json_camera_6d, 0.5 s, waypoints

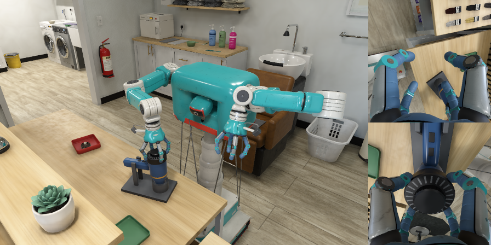R -114 133 1069, 5 89 45, 88 -25 39, 76, tips 0 -45 123, 45 0 123, 0 44 123, -45 0 123. L 168 112 943, -17 97 19, -5 19 -98, 69, tips 0 41 123, 41 0 123, 0 -41 123, -41 0 123. Base. Camera 819, -1 -88 -48
{"right": {"position": [-0.114, 0.133, 1.069], "rotation": [-0.463, -0.375, 0.803, 0.885, -0.251, 0.393], "gripper": 0.076, "thumb": [0.000, -0.045, 0.123], "index": [0.045, 0.000, 0.123], "middle": [0.000, 0.044, 0.123], "ring": [-0.045, 0.000, 0.123]}, "left": {"position": [0.168, 0.112, 0.943], "rotation": [0.984, 0.176, -0.021, -0.055, 0.188, -0.981], "gripper": 0.069, "thumb": [0.000, 0.041, 0.123], "index": [0.041, 0.000, 0.123], "middle": [0.000, -0.041, 0.123], "ring": [-0.041, 0.000, 0.123]}, "base": [0.000, 0.000, 0.000]}

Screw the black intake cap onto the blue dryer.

{"right": {"position": [-0.115, 0.134, 1.070], "rotation": [0.584, -0.378, 0.718, 0.810, 0.226, -0.541], "gripper": 0.061, "thumb": [0.000, -0.015, 0.114], "index": [-0.002, -0.004, 0.103], "middle": [0.000, -0.002, 0.104], "ring": [0.002, -0.004, 0.102]}, "left": {"position": [0.168, 0.112, 0.942], "rotation": [0.984, 0.177, -0.021, -0.054, 0.188, -0.981], "gripper": 0.070, "thumb": [0.000, 0.042, 0.123], "index": [0.041, 0.000, 0.123], "middle": [0.000, -0.041, 0.123], "ring": [-0.042, 0.000, 0.123]}, "base": [0.000, 0.000, 0.000]}
